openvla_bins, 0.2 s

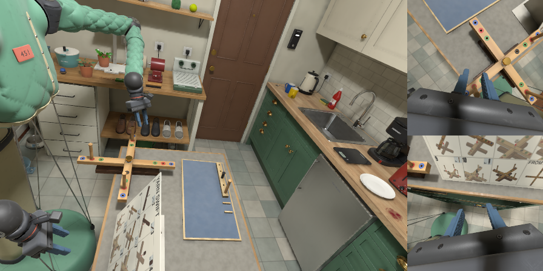R -421 323 686, 28 61 74, 47 59 -66, 50. L -306 -62 1143, 12 94 32, -65 32 -69, 29. Camera 872, 21 -80 -57

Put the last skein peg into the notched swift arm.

129 129 128 128 128 128 116 164 138 117 129 124 126 63
